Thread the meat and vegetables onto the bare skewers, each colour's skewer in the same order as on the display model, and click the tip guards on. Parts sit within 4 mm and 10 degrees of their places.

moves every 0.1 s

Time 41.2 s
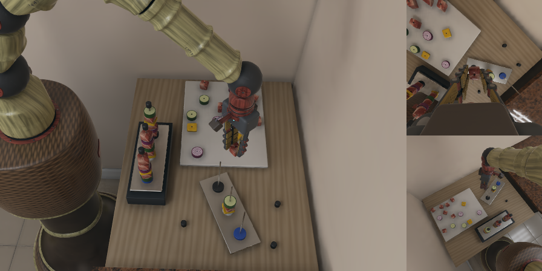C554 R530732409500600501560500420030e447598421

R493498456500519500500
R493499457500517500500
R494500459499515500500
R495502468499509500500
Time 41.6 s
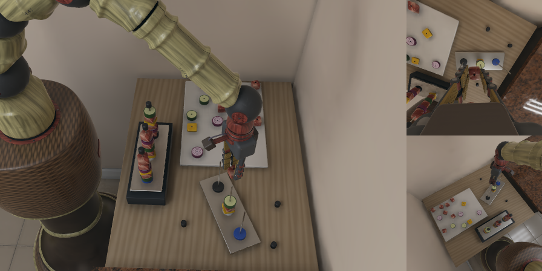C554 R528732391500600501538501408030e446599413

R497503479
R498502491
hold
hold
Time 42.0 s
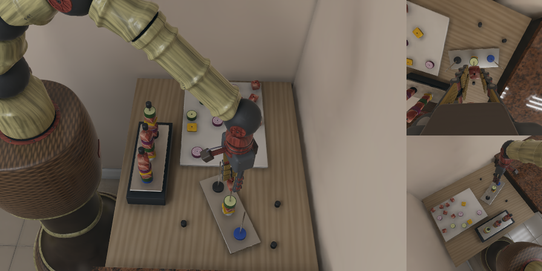C554 R527734385500600501535501406030e447600410

R499497501
hold
hold
hold
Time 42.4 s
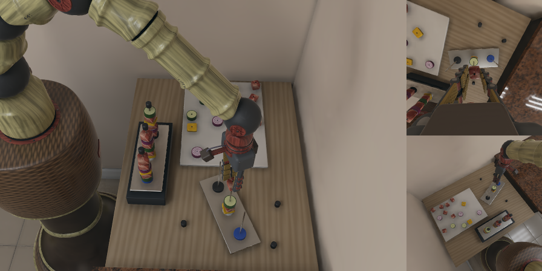C554 R528733384500600500536500407030e447600410

R498498502
hold
hold
hold
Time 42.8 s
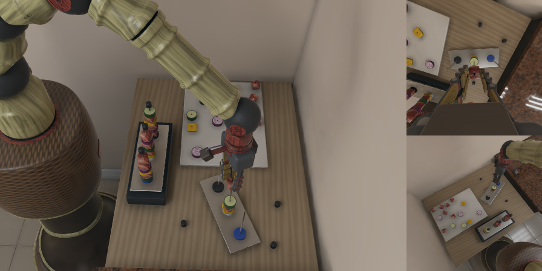C554 R527733385500600500536500407030e447600410

R499498501
R499497501
hold
R499498501
R499501501
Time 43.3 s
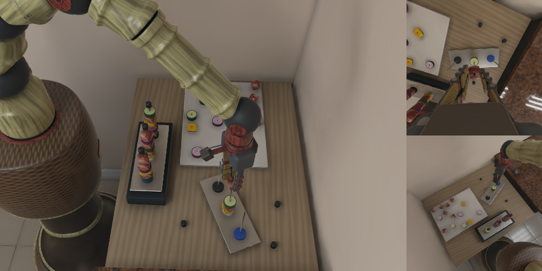C554 R527733385500600500536500407030e447600410

R499502501
R498503501
R498502501
R498502501
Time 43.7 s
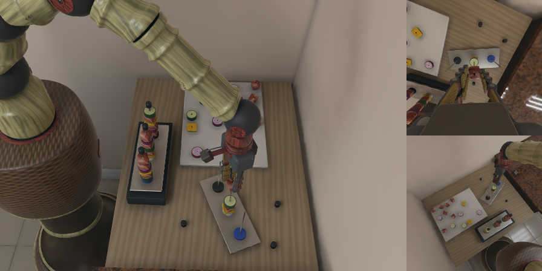C554 R527735385500600500536500407030e447601410

R499501501
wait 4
R498498501
R498498502
R498498502
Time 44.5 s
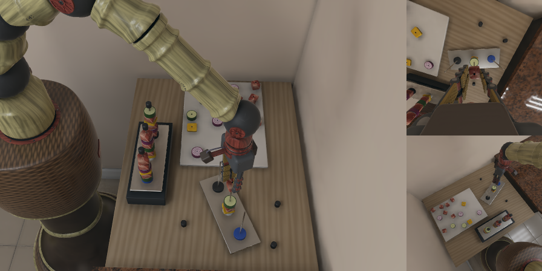C554 R527736385500600500536500407030e447601410

hold
hold
R499508501
R499518501
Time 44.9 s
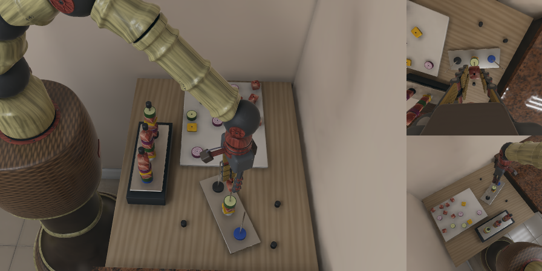C554 R527737385500600500536500407030e448602410

R498529501
R499532500
R498533501
R498530501
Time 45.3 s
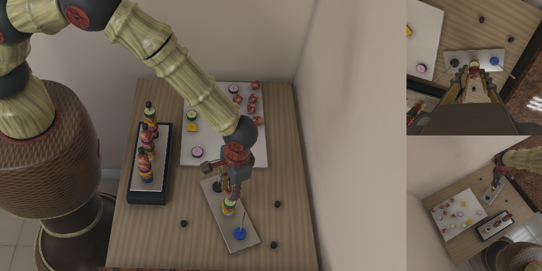C554 R527750385500600500536501407030e453609408

R498522501
R499514501500500499510
R498506501
R498501501
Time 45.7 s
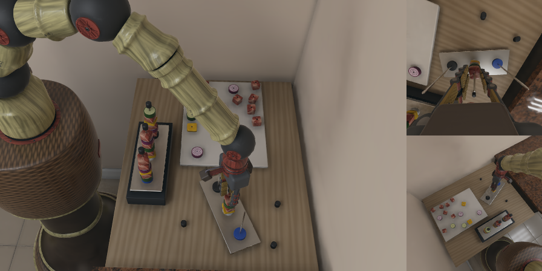C554 R527758385500600501536501407030e456613407

hold
hold
hold
hold
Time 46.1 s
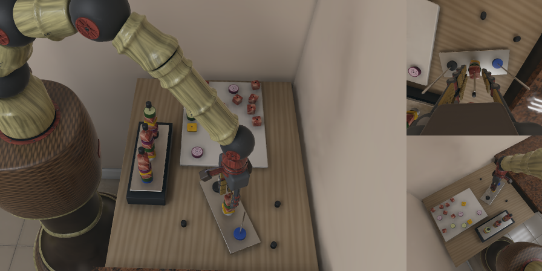C554 R527758385500600501536500407040e456613407

hold
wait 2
R499485500
R499470501
R499454501
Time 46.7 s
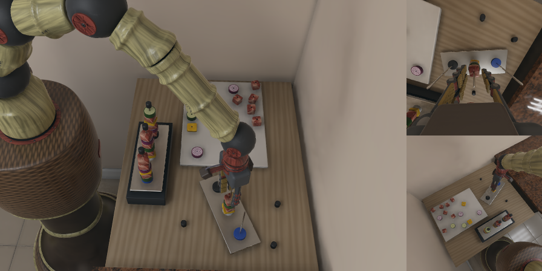C554 R527753385500600500536500407040e454610408

R497447503
R495443508
R491447517500500501511
R485461531
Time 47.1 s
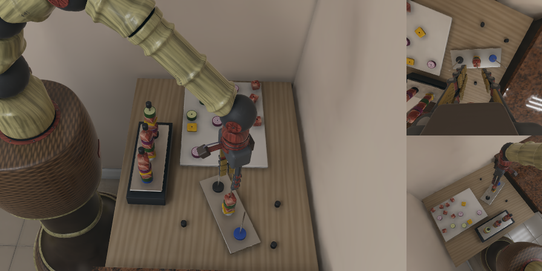C554 R525731388501600500536500407040e444598412

R480479543
R476499549
R476512549
R477523547
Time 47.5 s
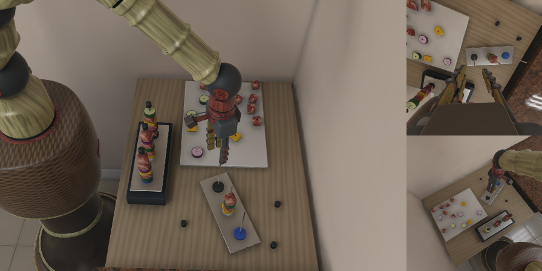C554 R517728407500600500536500407047e437592421

R479529544
R480534540
R481537538
R482540535
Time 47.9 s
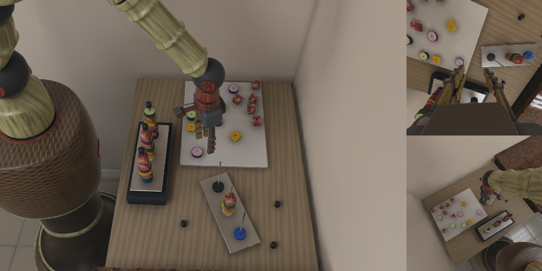C554 R509743424500600499536500407051e439594428

R483541533
R485541528
R488538523
R492530514
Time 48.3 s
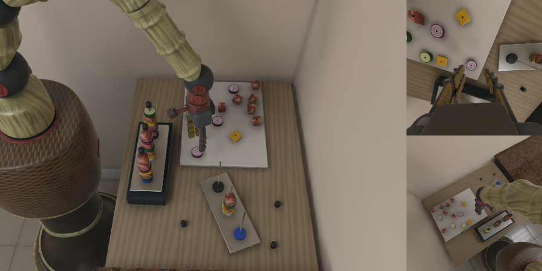C554 R503760437500600499536500407051e446602434

R496520506
R499509501
R499502499
R499499499
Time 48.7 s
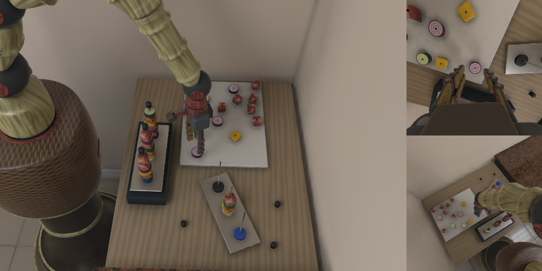C554 R502766439500600500536500407051e449606435

hold
hold
hold
R500499498
R500499497
